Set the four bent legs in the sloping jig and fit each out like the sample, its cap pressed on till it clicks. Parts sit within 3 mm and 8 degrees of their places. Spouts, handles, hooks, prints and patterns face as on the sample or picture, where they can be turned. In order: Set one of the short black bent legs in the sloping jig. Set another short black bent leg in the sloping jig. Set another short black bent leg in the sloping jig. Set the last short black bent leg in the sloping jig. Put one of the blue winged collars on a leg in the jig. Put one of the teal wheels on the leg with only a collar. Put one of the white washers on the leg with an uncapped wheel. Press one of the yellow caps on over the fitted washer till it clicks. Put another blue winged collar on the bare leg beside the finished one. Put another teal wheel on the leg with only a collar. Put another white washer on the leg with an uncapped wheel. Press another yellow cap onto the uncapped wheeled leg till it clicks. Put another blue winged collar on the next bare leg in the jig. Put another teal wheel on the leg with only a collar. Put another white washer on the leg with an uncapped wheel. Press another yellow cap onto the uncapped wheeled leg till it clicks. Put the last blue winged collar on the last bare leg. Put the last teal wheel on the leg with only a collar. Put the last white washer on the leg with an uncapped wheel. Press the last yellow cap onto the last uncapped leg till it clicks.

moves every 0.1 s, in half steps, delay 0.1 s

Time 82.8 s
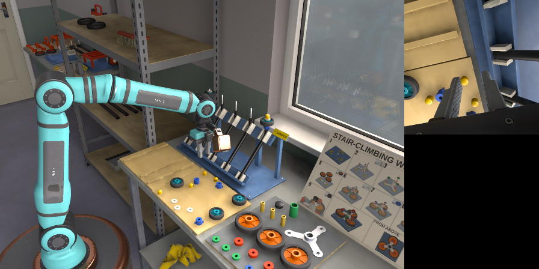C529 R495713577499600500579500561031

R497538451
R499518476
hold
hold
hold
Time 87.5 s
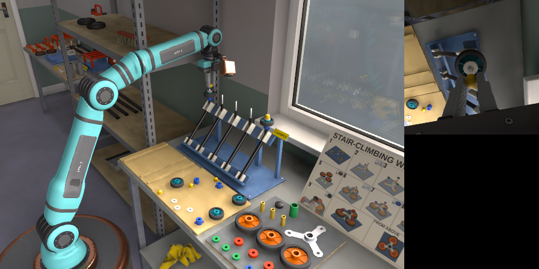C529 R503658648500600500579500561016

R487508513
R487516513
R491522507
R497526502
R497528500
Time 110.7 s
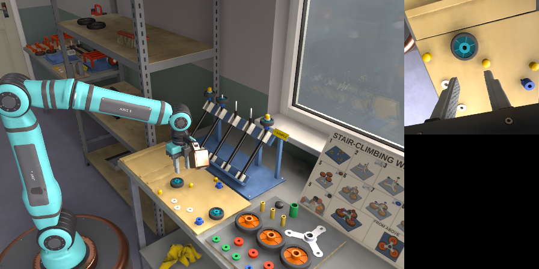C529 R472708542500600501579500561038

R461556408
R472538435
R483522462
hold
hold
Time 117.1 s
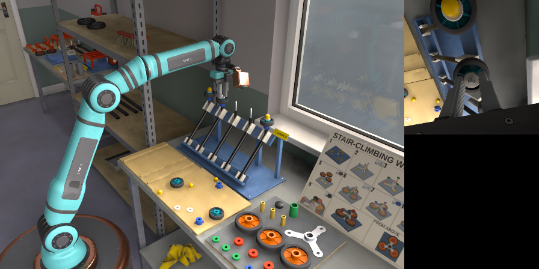C529 R516665632500600500579500561022

hold
hold
R496496501500500500515
hold
hold
hold
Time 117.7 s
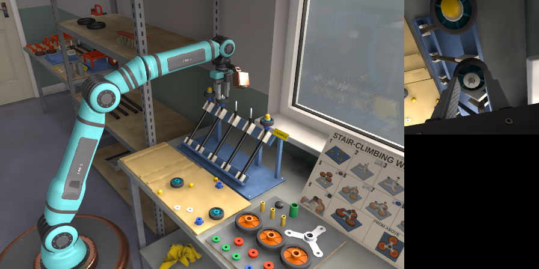C529 R516665632500600500579500561037

R497494500
R496474498
R492456493
R467454470
R443474440500500500494
R436510413
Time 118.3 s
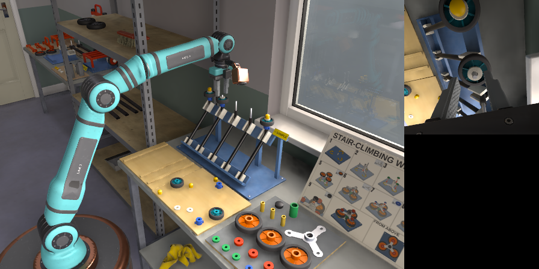C529 R513659628500600500579500561033

R450548397
R472578393
R486592394
R493596394
R496596394
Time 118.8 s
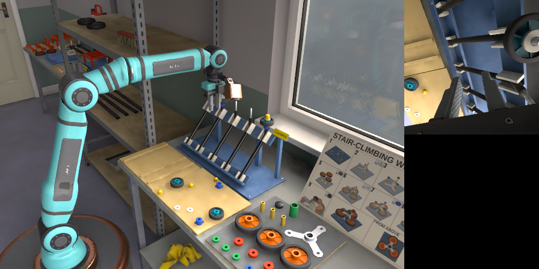C529 R507673607499600500579500561031

R497596393
R497596393
R497596393
R496596394
R497596393
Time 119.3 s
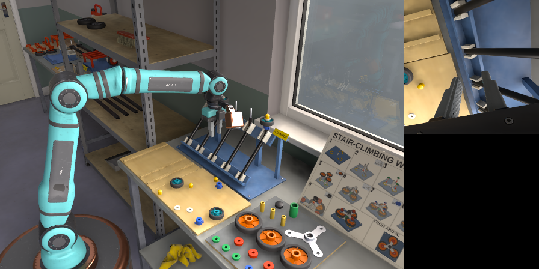C529 R507693586499600500579500561031

R497598393
R496596394
R497594398
R496580411
R497562428
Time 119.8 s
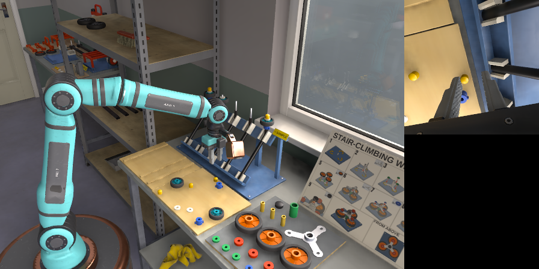C529 R507713565499600500579500561031

R497536457
R497516477
hold
hold
R497498500
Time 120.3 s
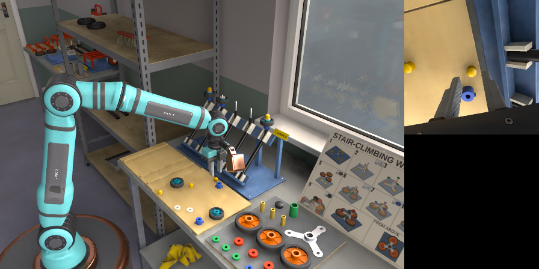C529 R507718559500600500579500561031

hold
R497506500
R499520498
R499534498
R499544498
R497542500
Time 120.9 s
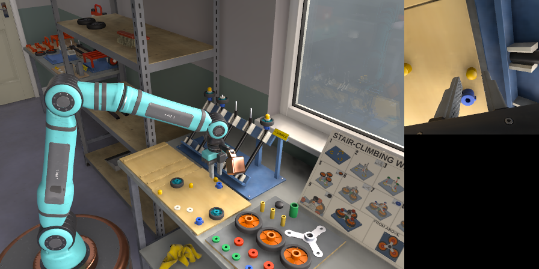C529 R507723559500600500579500561031

R497530500
R497518500
hold
hold
hold
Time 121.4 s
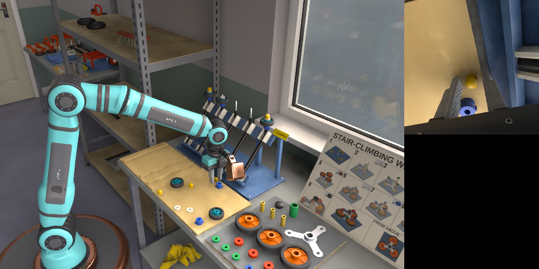C529 R507727559500600500579500561031

R497498500502500499469
hold
hold
hold
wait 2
R498474501
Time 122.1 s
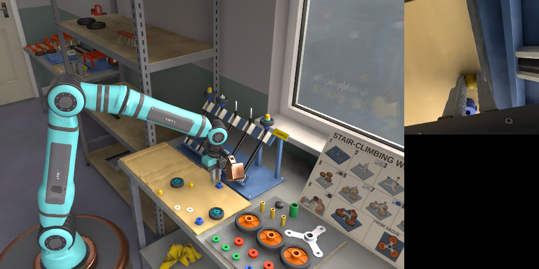C529 R507727559500600501579500561016

R498448504
R502416522
R503396543
R509388569
R511390588
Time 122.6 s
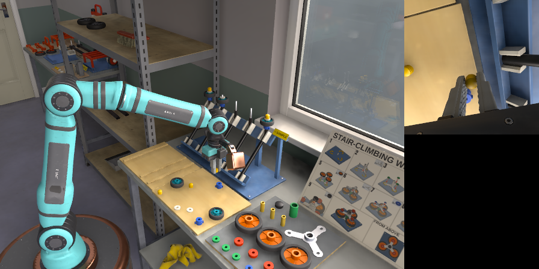C529 R508713564500600500579500561016

R513392597
R513394601500500500500
R513394601
R513396601
R513398601
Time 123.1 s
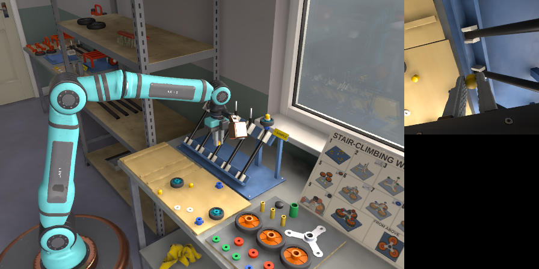C529 R511692584500600500579500561016

R512396600
R512396600
R513396601
R515398603
R514402606
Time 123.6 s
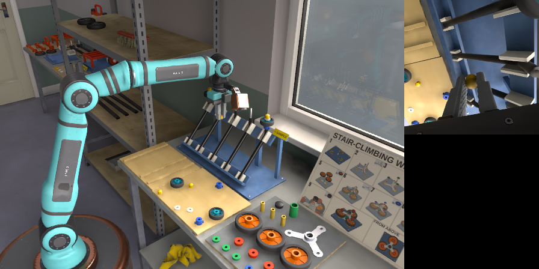C529 R514671605500600500579500561016

R513414614
R514430619
R512454610
R511474588
R506488556
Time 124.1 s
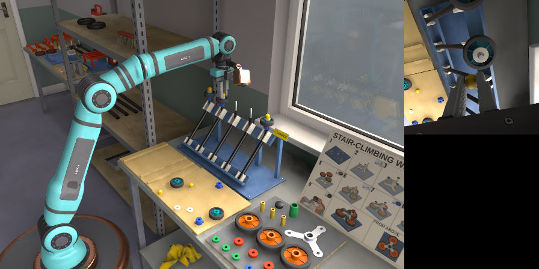C529 R517658626500600500579500561016

hold
hold
hold
hold
R492506506
R489512511
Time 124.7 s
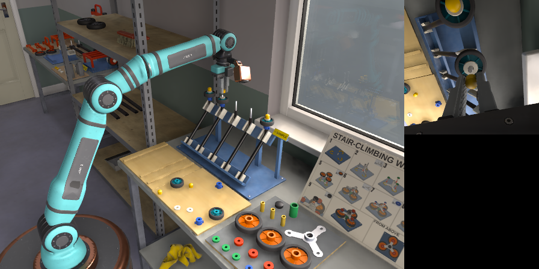C529 R517658630500600500579500561016

R489518511
R492522506
R496526501
R496528501
R496522501
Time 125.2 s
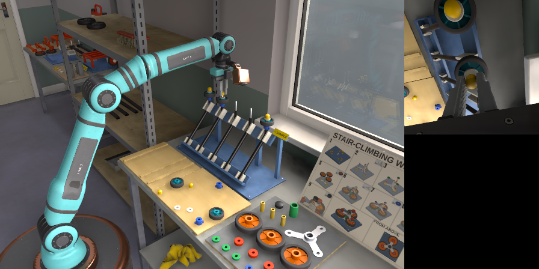C529 R516662632500600500579500561016

hold
R497502500
R497492500
R497490500
hold
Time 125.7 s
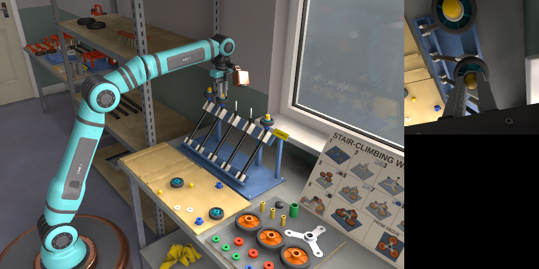C529 R516663632500600500579500561016

hold
hold
hold
hold
hold
R497500500500500500513
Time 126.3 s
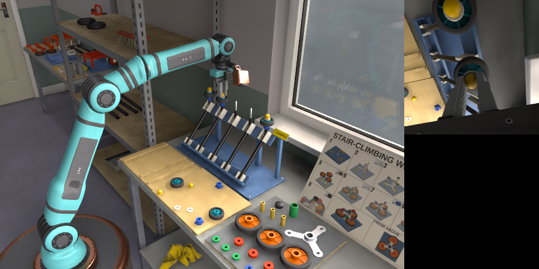C529 R516663632500600500579500561016

hold
hold
hold
R497494500
R496474501
R492456496
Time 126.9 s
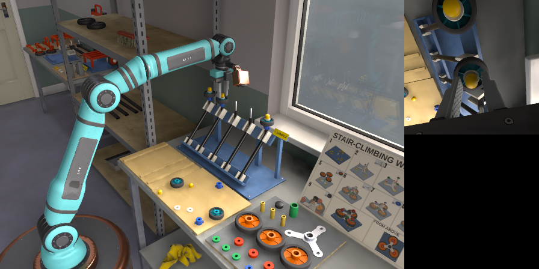C529 R516663632500600500579500561029

R468454472500492500500
R444468442500482500507
R438500409500472500500
R450532391500468500500
R471560383500468500500
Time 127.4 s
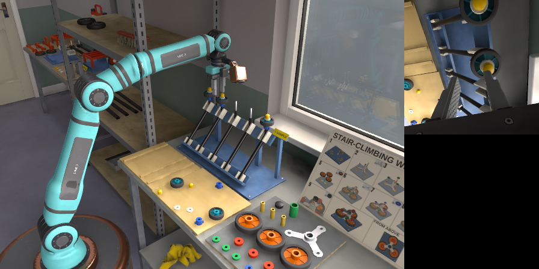C529 R509658622500600500573500569036

R484574383500468500500
R491578382500468500500
R494578382500466500500
R495582384499466498500
R498584384499466498500
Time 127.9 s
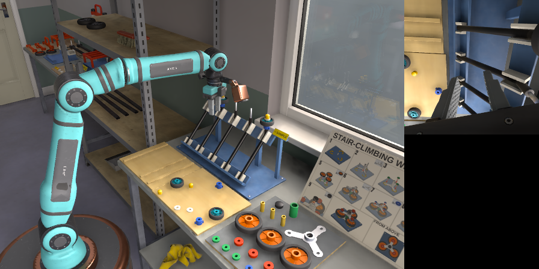C529 R507673598499600501555500584036

R499588386499466498500
R502588389499468498500
R502592392499468498500
R502592392499468498500
R503594394500466500500
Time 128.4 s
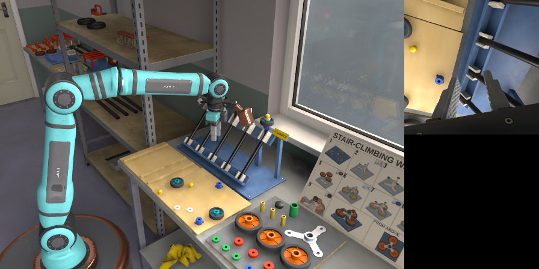C529 R508691576500600500534500594036

R504594395500466500500
R505596397500466500500
R506594401499468498500
R505582415499472498500
R504564434499478498500
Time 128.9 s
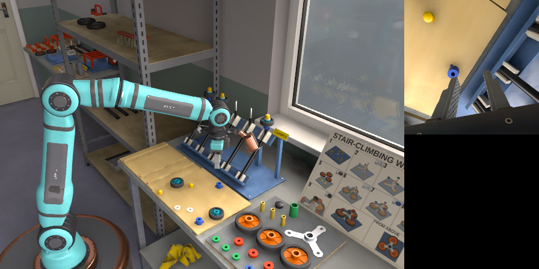C529 R509711555500600501511499599036

R501538459
hold
hold
hold
hold
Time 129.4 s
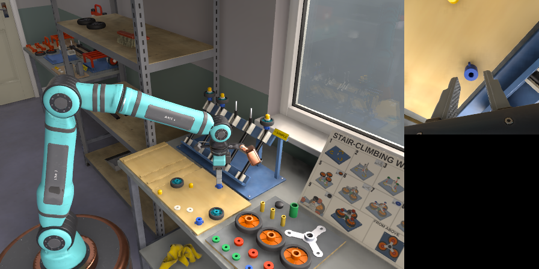C529 R510718548500600500503500600036

R500510497500502500500
R502522499
R502534499
R500536500500502500500
R497530500
R497520500
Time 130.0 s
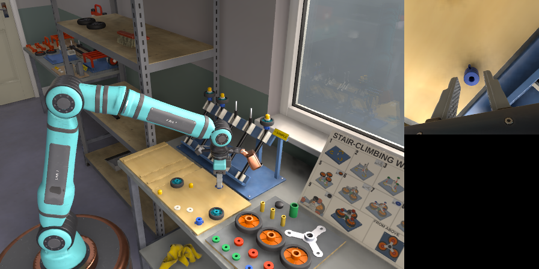C529 R510724548500600500504500600036

R497510500
hold
hold
R499498498500500500475
hold
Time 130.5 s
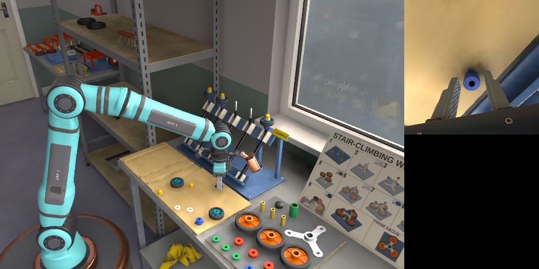C529 R510726548500600500505500600024

hold
R498496501
hold
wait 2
R497476500
R498452501
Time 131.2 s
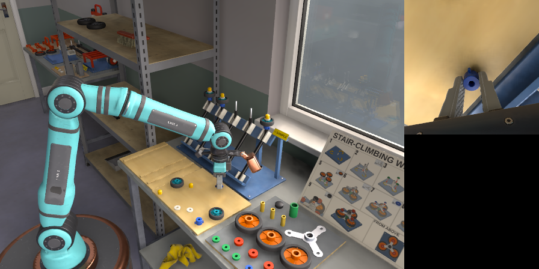C529 R510725548500600500505500600022

R504420518499508498500
R510398535500516500500
R519390559500524500500
R525388574500532500500
R528392585500536500500
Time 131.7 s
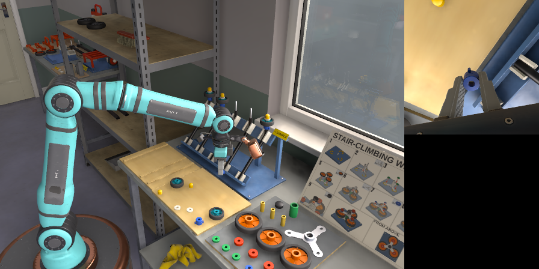C529 R513707556500600500516500599022

R530394586500538500500
R529394589500538500500
R529394589500538500500
R529392589500538500500
R529394589500536500500
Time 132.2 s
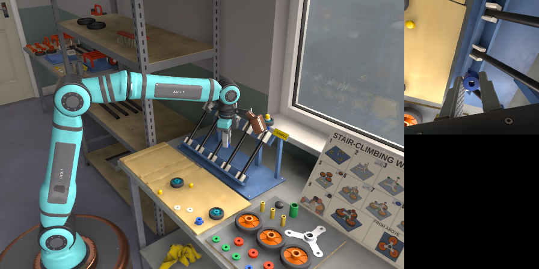C529 R519686573500600500542500591022

R530394586500536500500
R529394589502538499500
R529398589502538499500
R530402593502538499500
R533416601501538502500
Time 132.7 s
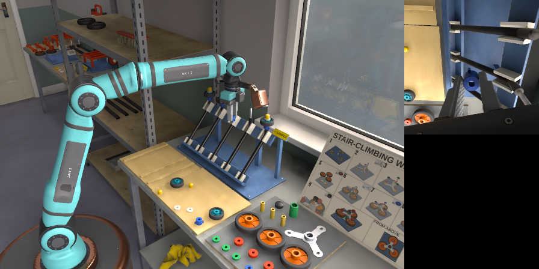C529 R526665591501600500564500577022

R536432607501536502500
R534456598501532502500
R526474581500524500500
R515488552
hold
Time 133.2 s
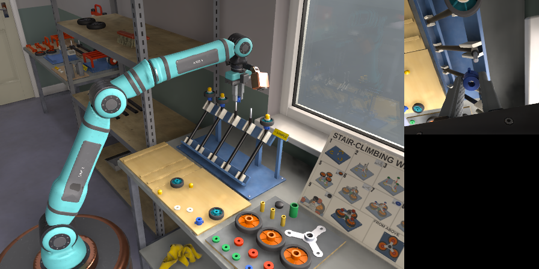C529 R532656610500600500578500562022

hold
hold
R497498500500502500500
hold
hold
hold
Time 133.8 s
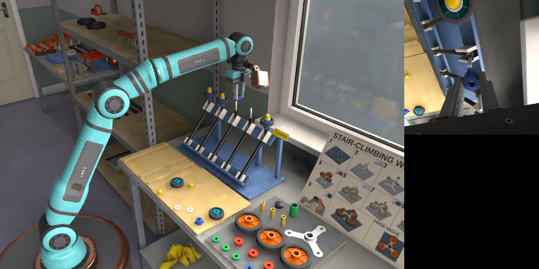C529 R533656611500600500579500561022

R490504510
R482512519
R480524520
R487532513
R494536505
R497536502
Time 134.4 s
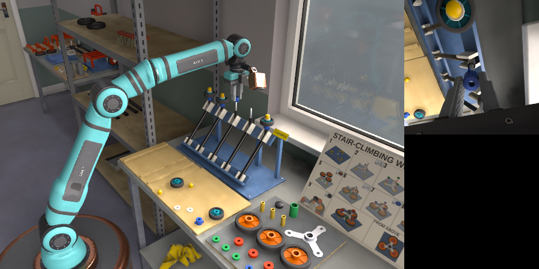C529 R531661613500600500579500561022

R497540500
R497544500
R498544497
R499538498
R497526500
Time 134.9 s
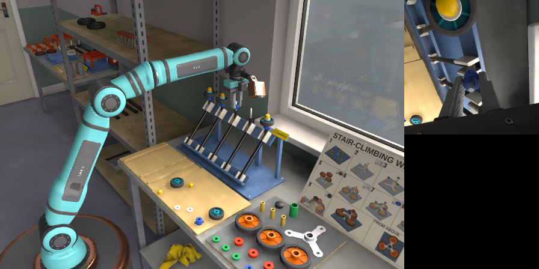C529 R531670613500600500579500561022

R497516500
R497508500
R497502500
hold
hold
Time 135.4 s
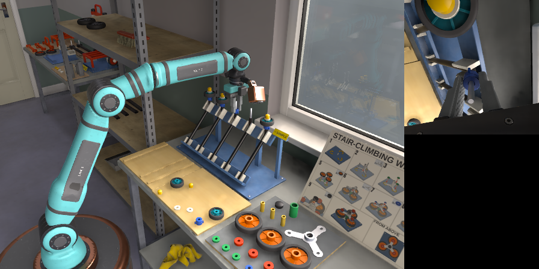C529 R531673613500600500579500561022

hold
R497496500500500500513
hold
hold
hold
R497484500
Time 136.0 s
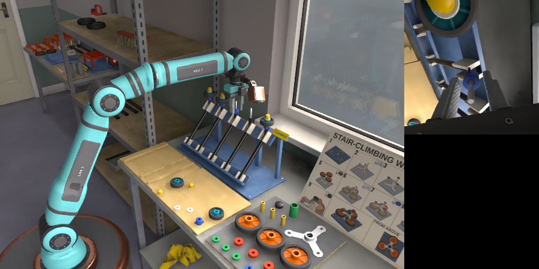C529 R531673613500600500579500561035

R497460500
R492430496
R480402488
R457412468502504499500
R427452443502510499500
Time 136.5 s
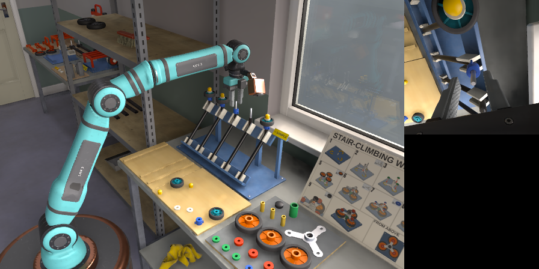C529 R529661611500600500579500561035

R407506423500516500534
R401548415500518500500
R403574416500518500500
R409588416500518500500
R410592418500518500500
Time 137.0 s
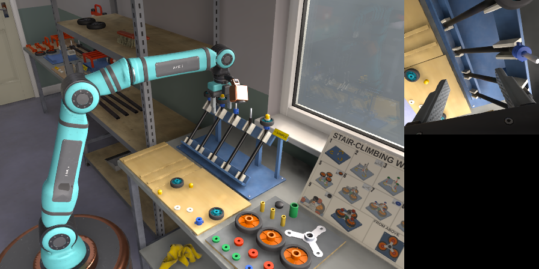C529 R511669595500600501586500551069

R410592418498518501500
R412594417498518501500
R410592418497518500500
R410592418499518498500
R410592418499518498500
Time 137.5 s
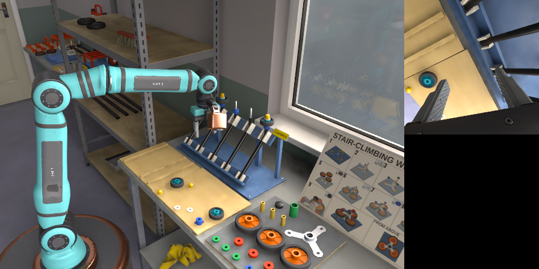C529 R493688579500600500592500540069

R412592417500518500500
R413594418500516500500
R412594417500516500500
R413592418498518501500
R418584425498516501500
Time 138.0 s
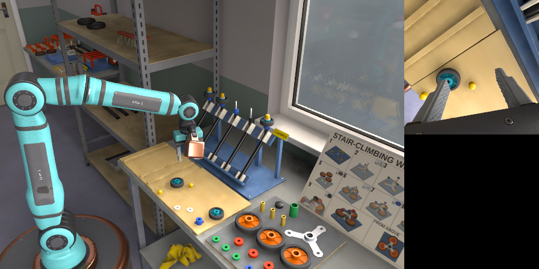C529 R476708562500600501596500528069

R432570436498514501500
R450550455
R470526475499506498500
hold
R495500497
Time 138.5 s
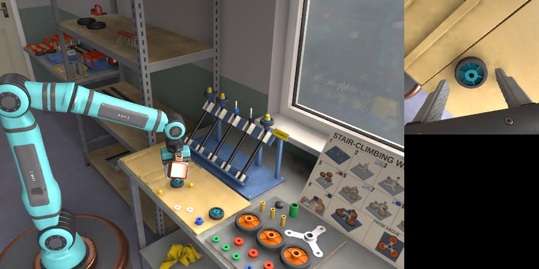C529 R467718553500600500598500522069

hold
hold
R499512498500498500500
R500528497500496500500
R500542497
R500546497
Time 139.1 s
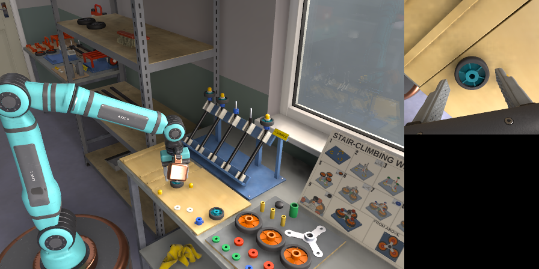C529 R467722553500600500597500523069

R497536500
R497524500500500500500
hold
hold
R497500500
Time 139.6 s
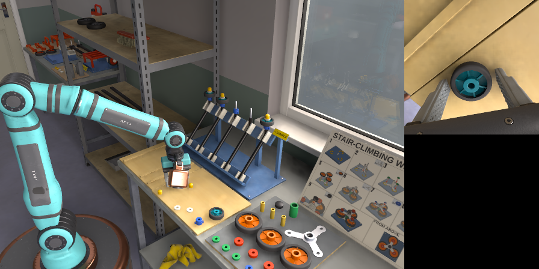C529 R467727553500600500597500523069

R497498500500500500475
hold
hold
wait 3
R498476501
R502450503
